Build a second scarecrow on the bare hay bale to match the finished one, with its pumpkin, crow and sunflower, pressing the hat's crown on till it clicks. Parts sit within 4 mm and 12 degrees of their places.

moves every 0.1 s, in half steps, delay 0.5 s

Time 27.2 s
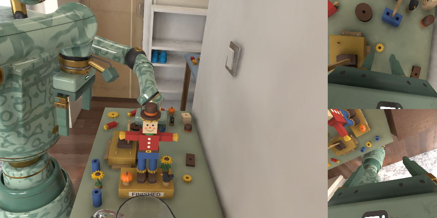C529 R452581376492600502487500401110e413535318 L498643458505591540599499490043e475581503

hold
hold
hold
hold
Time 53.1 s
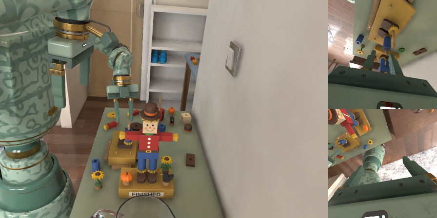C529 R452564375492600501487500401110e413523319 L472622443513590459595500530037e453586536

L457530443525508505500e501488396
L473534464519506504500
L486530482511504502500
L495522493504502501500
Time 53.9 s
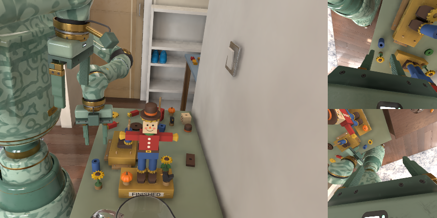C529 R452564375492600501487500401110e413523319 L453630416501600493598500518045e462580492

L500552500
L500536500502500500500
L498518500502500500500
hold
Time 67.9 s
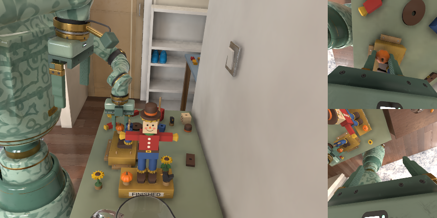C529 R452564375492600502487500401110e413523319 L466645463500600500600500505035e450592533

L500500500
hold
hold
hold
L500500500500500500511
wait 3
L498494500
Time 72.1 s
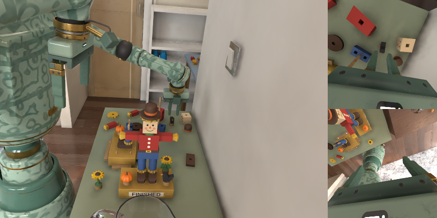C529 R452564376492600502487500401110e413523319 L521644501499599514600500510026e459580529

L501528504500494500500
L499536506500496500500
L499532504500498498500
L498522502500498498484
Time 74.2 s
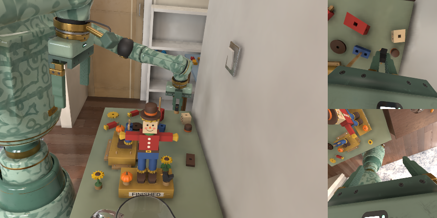C529 R452564375492600502487500401110e413523319 L525631496503599513598500481015e462576527

L437484457500566502500
L435490457500566502500
L433494460500566502500
L434496462500566502500
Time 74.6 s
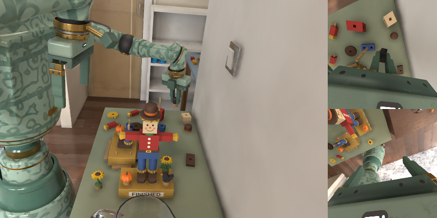C529 R452564375492600502487500401110e413523319 L520620487509599512583499444015e463573529

L434496462500566502500
L434494462500568500500
L434494462500568500500e491522496
L434494462500566502500
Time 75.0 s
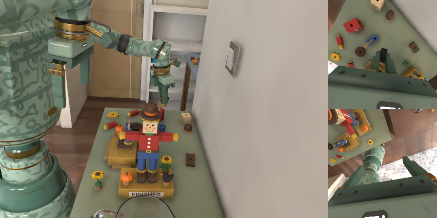C529 R452564375492600502487500401110e413523319 L506616477513599506545500411015e461574533

L431494460498566502500
L433494460498566500500
L431498458500564500500
L432504454500564500500e496526468
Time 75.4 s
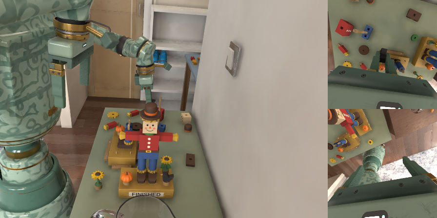C529 R452564375492600502487500401110e413523319 L492615469515599500495500400015e459577534

L436512451500564500500e493536461
L446526449500560500500e485544456
L458540449500556500500e477552454
L476556448500554500500
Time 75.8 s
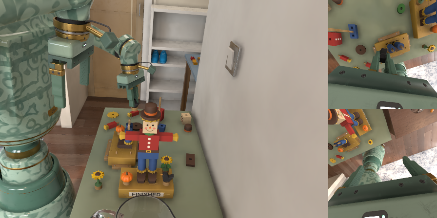C529 R452564375492600502487500401110e413523319 L478614460512599492447500415015e458581532

L490568449500554498500
L504570456498548498500
L512566465498538498500
L512550477500526498500e466534472
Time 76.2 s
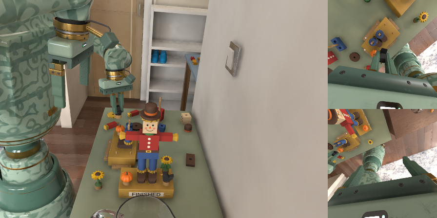C529 R452564375492600501487500401110e413523319 L464620448507599488412500453015e455591521

L510532488500514498500
L505514495500506498500
hold
L500500500500500500500
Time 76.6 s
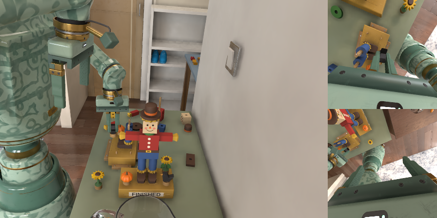C529 R452564375492600501487500401110e413523319 L463633439502599486401499485015e447601513

hold
hold
L504500491
L509502482
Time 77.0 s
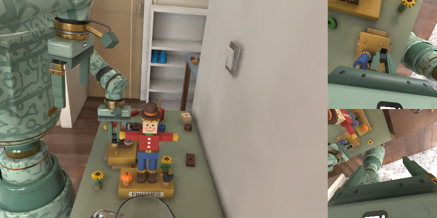C529 R452564375492600502487500401110e413523319 L465640436501599486400500495015e442606509

L510504480
L508506480500500502500
L506510489
L503514495
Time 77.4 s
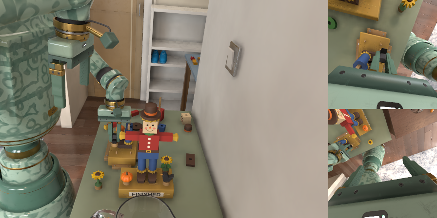C529 R452564375492600502487500401110e413523319 L465640436501599486400500495015e443606509

L500514500
L500514500
L500514500
L498512500
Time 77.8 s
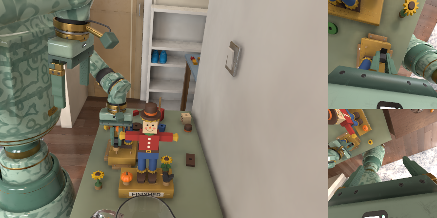C529 R452564375492600502487500401110e413523319 L467641432500599487400499495015e443606505

hold
hold
L500500500
hold
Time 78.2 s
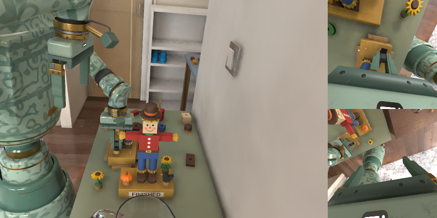C529 R452564375492600502487500401110e413523319 L467645432500599486400499495015e442606504

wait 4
L498500500500500500511
hold
hold
L500498500
hold
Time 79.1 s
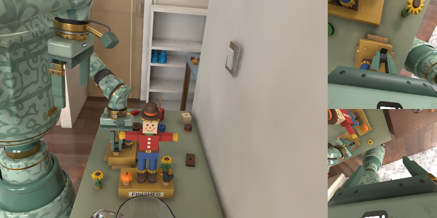C529 R452564375492600502487500401110e413523319 L467646432500599486400499495015e442607504

L500488502
L499474504
L499458506
L497446505500500500503
L493448493500498500500
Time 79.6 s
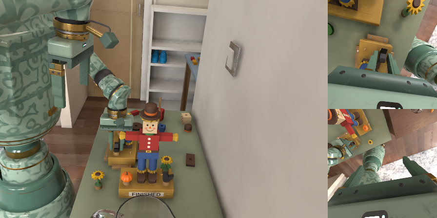C529 R452564375492600502487500401110e413523319 L467646432500599486400499495026e442607504

L488460480498496500505
L486474470498494500500
L488486470498494498500e499500474
L489494476498494498500
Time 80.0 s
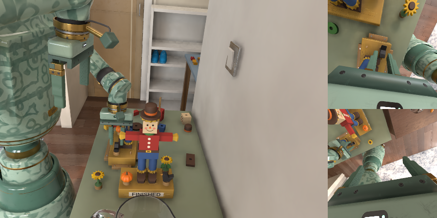C529 R452564375492600502487500401110e413523319 L467639433500599486400499495028e444605505

L491498483496494501511
L489500476496492499500
L486500458494490499512
L481504441491484498500
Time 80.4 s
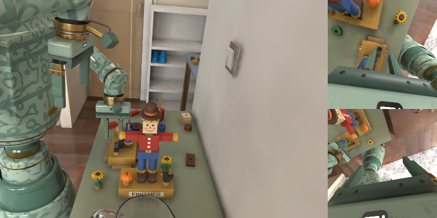C529 R452564375492600502487500401110e413523319 L465631428501599485400500492034e449601502

L477510431489480498500e470516451
L479512445491482498500
L487508466493490497500
L492506479496494499500
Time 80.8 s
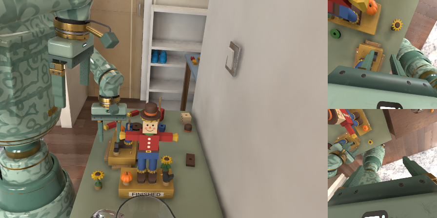C529 R452564375492600501487500401110e413523319 L462631421502598482401500485057e447602496

L493506483498496498500
L493516475496494499500
L491528463494490499500
L494532467496492499500
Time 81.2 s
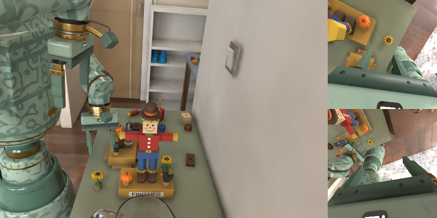C529 R452564375492600502487500401110e413523319 L458634409507597477404500473057e442604488

L498528478
L500518490
hold
L498500500
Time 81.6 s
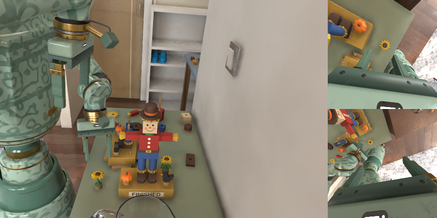C529 R452564375492600502487500401110e413523319 L457638403508596475405500468057e439605485

hold
hold
hold
L504508499
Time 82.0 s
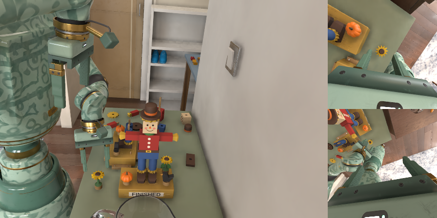C529 R452564375492600502487500401110e413523319 L457642400509596474406500467057e438606483

L506518497
L505526495
L505528493500498498500
L503524493
L499516496500500500475
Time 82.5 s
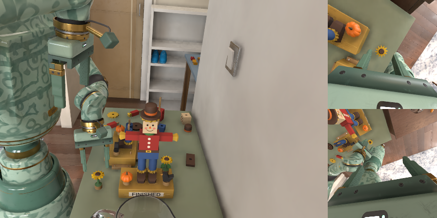C529 R452564375492600502487500401110e413523319 L456642400509596474406500467057e438606483

L500508498
hold
hold
L500498500
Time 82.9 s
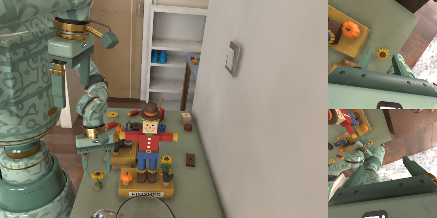C529 R452564375492600502487500401110e413523319 L458647399510596474406500466057e437606482

L500486502500500500494
L498470502500502500500e500500498
L498458509
L499452518
L503452536
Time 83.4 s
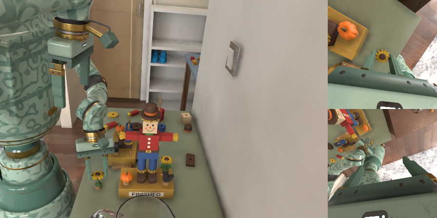C529 R452564375492600502487500401110e413523319 L458649398509596474406500466038e437606482

L502456553
L508450572500494500500
L512444585500488500500
L522442583502482502500e525490556
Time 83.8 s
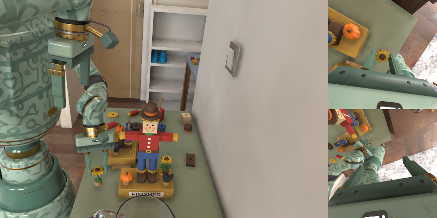C529 R452564375492600502487501401110e413523319 L458642400509596474406500467038e438606483

L530446572502478502500e529480545
L540454549502478502500e535472532
L546462530502480502500e534470516
L541474514502486500500
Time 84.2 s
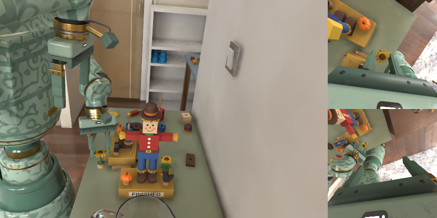C529 R452564375492600502487501401110e413523319 L459631412511596473407500464038e442606494

L531484502500490500500
L520490498500492500500
L516494497500494498500
L529498494500492498500
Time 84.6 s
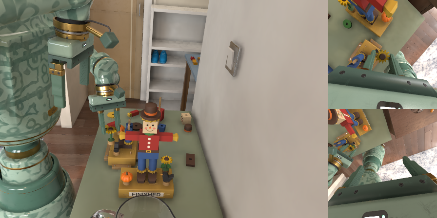C529 R452564375492600502487501401110e413523319 L465621425514596475412500452038e447602501

L548502493500486500500
L559516491500480500500
L564532492498480498500e490510478
L558552497498480498500
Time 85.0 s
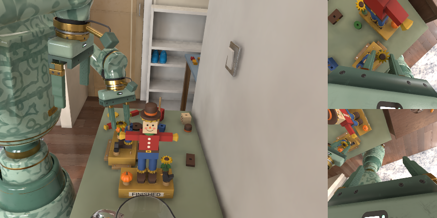C529 R452564375492600502487500401110e413523319 L473617427515596477417500444038e451598501

L551562500500482498500
L535552501500488498500
L518534501500492498500
L508516500
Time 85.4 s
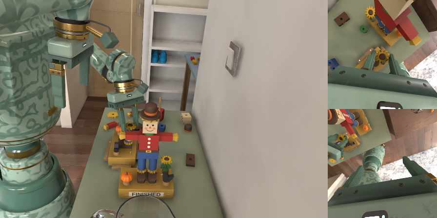C529 R452564375492600501487500401110e413523319 L484620425518596480424500435038e451598496

hold
hold
hold
L485500507
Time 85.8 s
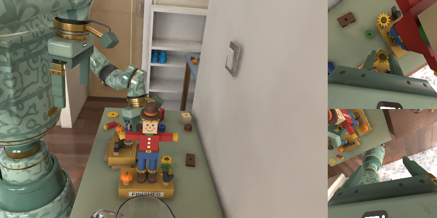C529 R452564375492600501487500401110e413523319 L493630425520596481432500427038e449599495

L472502513
L459504520
L452506525
L452508523e473524528
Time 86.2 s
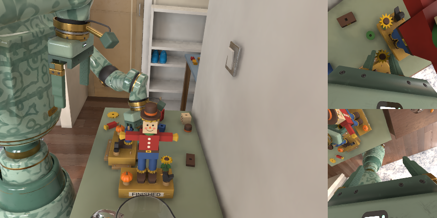C529 R452564375492600502487500401110e413523319 L494632425521596482433500426038e449600495

L459508520e475522521
L474510513
L487514507
L496516503
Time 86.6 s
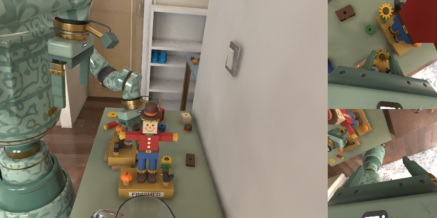C529 R452564375492600502487501401110e413523319 L486633429521596482433501426038e446604501

L498516500498500500500
L498518500
L500522500
L500522500
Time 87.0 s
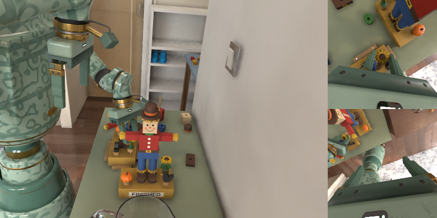C529 R452564375492600502487501401110e413523319 L480635432521596482433501426038e442607504

L500518500503500504504
hold
L500514500500500502500
hold
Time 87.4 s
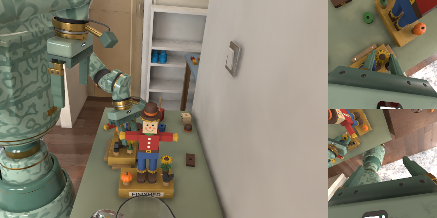C529 R452564376492600501487500401110e413523319 L480637432522596481433500426038e441607505

hold
hold
L500506502
L500500502
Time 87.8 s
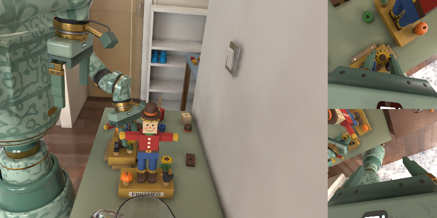C529 R452564375492600502487500401110e413523319 L480638432521596481433500426038e441608505

L500492502
L502486502500500500504
L507484497
L511488494
L515494491
L522496490502500500500
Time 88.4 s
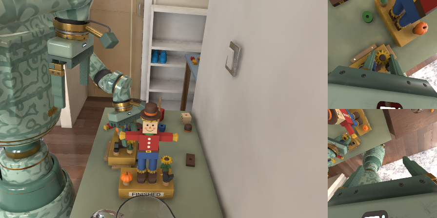C529 R452564375492600502487500401110e413523319 L480638432521596481433500426038e441607505

L541494480
L554492473
L546492477500500500500
L532494484e509486474
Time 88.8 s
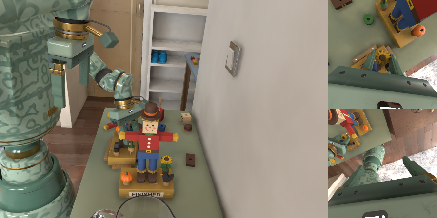C529 R452564375492600502487500401110e413523319 L482636431521596481433500426038e443606503

L517496491
hold
hold
hold
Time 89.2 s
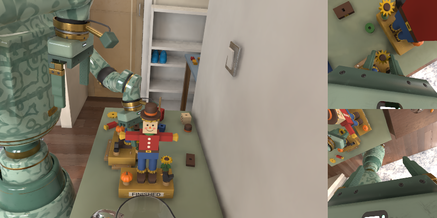C529 R452564375492600501487500401110e413523319 L490635427520596482433500426038e447602498

hold
L487500507
L474500513497498496500
L461502520493496495500
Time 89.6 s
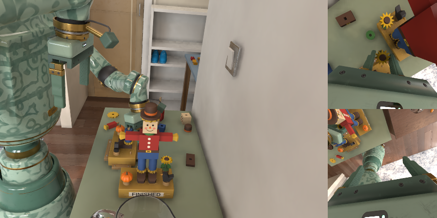C529 R452564375492600502487500401110e413523319 L494634425520596482433500426038e448600495

L454502523493496493500
L455502523493496493500
L461504520495498495500
L474508511498498498500
L489514504
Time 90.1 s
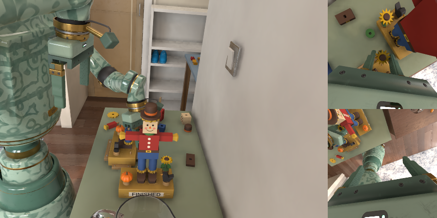C529 R452564375492600502487501401110e413523319 L491634427522596481434500425038e445603499

L496516503500500500500
L500516500
L500514500
L500512500
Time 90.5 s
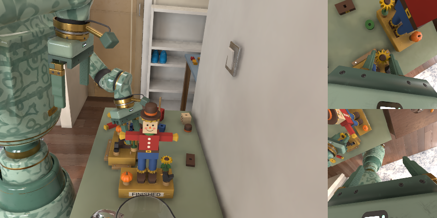C529 R452564375492600502487501401110e413523319 L482635431527593477435500424038e441607506

L498514500
hold
hold
L498502502500500502500
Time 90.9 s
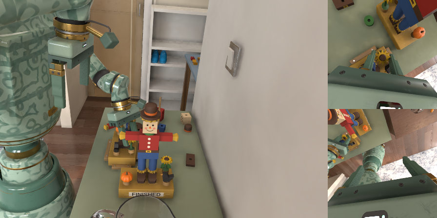C529 R452564375492600502487500401110e413523319 L481638431527593477436500423038e439609507

L498492502e499502494
L498486500505500507500
L496488501509500513500
hold
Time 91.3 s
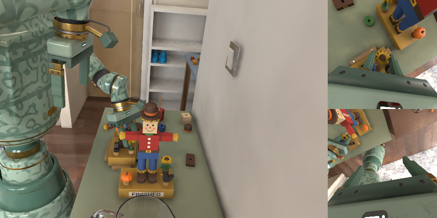C529 R452564375492600502487500401110e413523319 L481638431528593476436500423038e439609508

hold
hold
hold
hold
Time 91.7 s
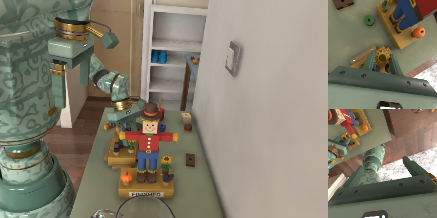C529 R452564375492600502487500401110e413523319 L481637432526594477436499423038e439609506

L500502500
L500506502
L500508502
L500510500
L500512500
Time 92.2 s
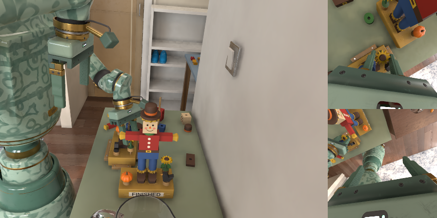C529 R452564375492600502487500401110e413523319 L480636432522595480436499423038e441608505

L498510500
L498510500
L500510500
hold
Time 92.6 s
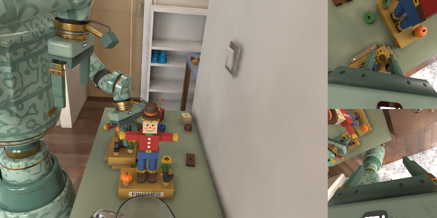C529 R452564375492600502487500401110e413523319 L481638432522595480436499423038e440608505

hold
hold
L500498500500500500512
hold
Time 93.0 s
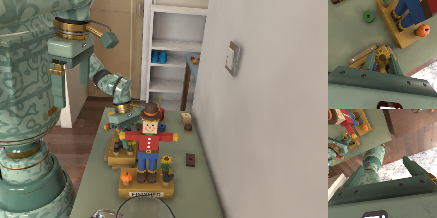C529 R452564375492600502487500401110e413523319 L481641432522595480436499424038e439609505

hold
hold
L498494502
L497482507
L496468513
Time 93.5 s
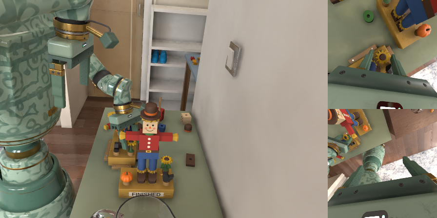C529 R452564375492600502487500401110e413523319 L481641432522595480436499424050e440609505

L496454519
L496444521500498502497e513490504
L504440522503496504500
L512448518505494503500
L510468510502494502500
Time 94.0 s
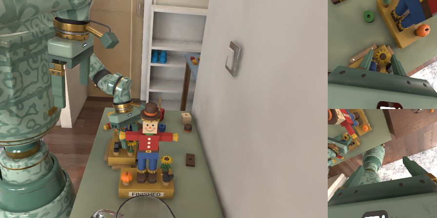C529 R452564375492600502487500401110e413523319 L480639432522595480436498423050e440608506

L508484509500496502496
L514482520502494502500
L524478540505490503492
L534476569505482505500
